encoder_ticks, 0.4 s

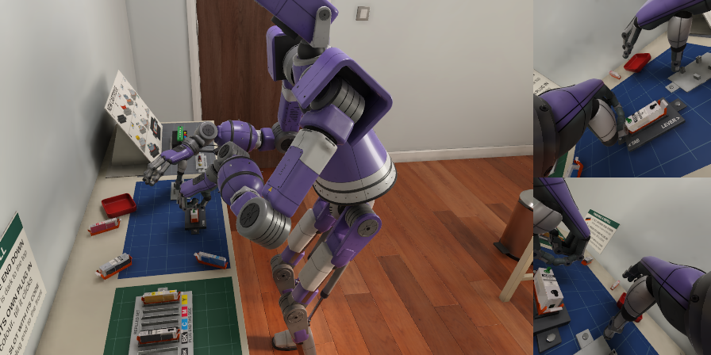R joints 14 14 -3 110 59 -46 -46, 470 -99 78, 42 35 -84, 64 54 55, 96, tips 15 -12 123, 21 106 124, 4 106 125, -13 107 122. L joints 58 29 -82 122 0 -92 83, 388 18 53, 9 0 -100, -100 0 -9, 0, tips 17 -40 107, 19 -52 108, 6 -43 74, -10 -40 66. Torso joints 479. Base. Camera 360 1001 773, -16 -84 -52, -98 17 4
2212,2211,2013,3304,2714,1521,1523,96,15,-12,123,21,106,124,4,106,125,-13,107,122,2709,2382,1116,3435,2048,999,2991,0,17,-40,107,19,-52,108,6,-43,74,-10,-40,66,479,0,0,2048

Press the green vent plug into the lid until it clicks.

2214,2211,2013,3302,2714,1521,1523,96,15,-12,123,21,106,124,4,106,125,-13,107,122,2694,2370,1108,3399,2034,1025,2996,0,18,-44,104,20,-47,106,6,-43,71,-10,-40,63,479,0,0,2048
